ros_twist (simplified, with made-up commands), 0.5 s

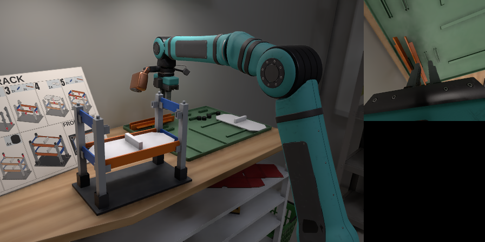R 718 -436 95, 0 1 -100, -85 53 1, 20. Camera 220 653 446, 34 -88 -33, -93 -38 4

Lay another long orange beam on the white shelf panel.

twist: {linear: {x: 0.024, y: -0.040, z: -0.054}, angular: {x: 0.00, y: 0.00, z: 0.06}}
gripper: {position: 0.020}
